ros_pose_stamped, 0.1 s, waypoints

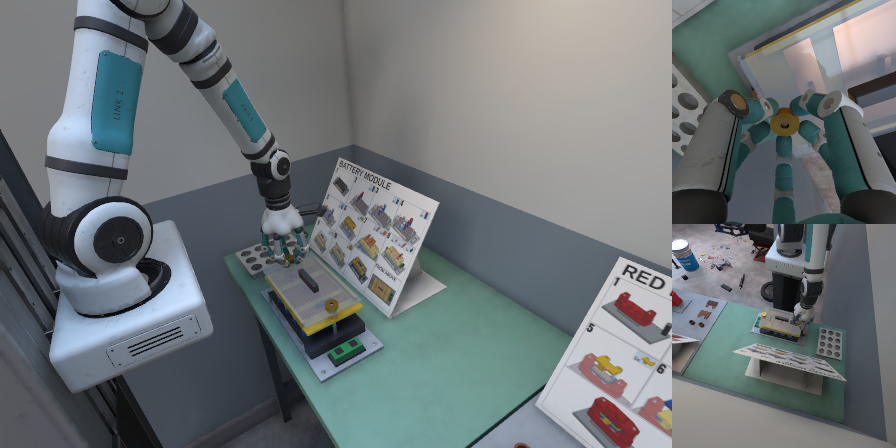R 393 176 124, 0 0 -100, -97 -24 0, 30, tips 0 -22 147, 22 -7 147, 14 19 147, -14 19 147, -22 -7 147. Base. Camera 161 -600 656, 38 78 -49, 87 -48 -10
pose: {position: {x: 0.3932, y: 0.1761, z: 0.1240}, orientation: {x: -0.788, y: 0.616, z: 0.000, w: 0.003}}
gripper: {position: 0.0299}
thumb: {thumb_x: 0.0000, thumb_y: -0.0223, thumb_z: 0.1466}
index: {index_x: 0.0221, index_y: -0.0073, index_z: 0.1468}
middle: {middle_x: 0.0139, middle_y: 0.0186, middle_z: 0.1470}
ring: {ring_x: -0.0137, ring_y: 0.0188, ring_z: 0.1469}
little: {little_x: -0.0224, little_y: -0.0070, little_z: 0.1471}
base: {forward: 0.0000, left: 0.0000, turn_left: 0.000}

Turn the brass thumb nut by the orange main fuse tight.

pose: {position: {x: 0.3925, y: 0.1764, z: 0.1242}, orientation: {x: -0.769, y: 0.639, z: -0.001, w: 0.002}}
gripper: {position: 0.0119}
thumb: {thumb_x: 0.0000, thumb_y: -0.0188, thumb_z: 0.1466}
index: {index_x: 0.0172, index_y: -0.0053, index_z: 0.1468}
middle: {middle_x: 0.0108, middle_y: 0.0157, middle_z: 0.1469}
ring: {ring_x: -0.0107, ring_y: 0.0138, ring_z: 0.1470}
little: {little_x: -0.0163, little_y: -0.0050, little_z: 0.1471}
base: {forward: 0.0000, left: -0.0002, turn_left: 0.000}
